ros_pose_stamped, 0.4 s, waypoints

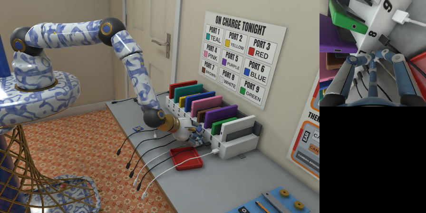R 601 -402 811, 83 0 -56, -56 2 -83, 5, tips 0 -2 143, 13 8 146, -12 8 145. Base. Camera 79 -1019 1367, 42 77 -47, 89 -46 4
pose: {position: {x: 0.6011, y: -0.4017, z: 0.8107}, orientation: {x: -0.621, y: 0.629, z: -0.327, w: 0.334}}
gripper: {position: 0.0053}
thumb: {thumb_x: 0.0000, thumb_y: -0.0019, thumb_z: 0.1434}
index: {index_x: 0.0132, index_y: 0.0083, index_z: 0.1456}
middle: {middle_x: -0.0120, middle_y: 0.0081, middle_z: 0.1453}
base: {forward: 0.0000, left: 0.0000, turn_left: 0.000}

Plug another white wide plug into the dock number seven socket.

pose: {position: {x: 0.6113, y: -0.4019, z: 0.8116}, orientation: {x: -0.620, y: 0.628, z: -0.330, w: 0.336}}
gripper: {position: 0.0093}
thumb: {thumb_x: 0.0000, thumb_y: 0.0030, thumb_z: 0.1406}
index: {index_x: -0.0168, index_y: -0.0017, index_z: 0.1256}
middle: {middle_x: 0.0176, middle_y: -0.0037, middle_z: 0.1253}
base: {forward: 0.0002, left: 0.0000, turn_left: 0.000}
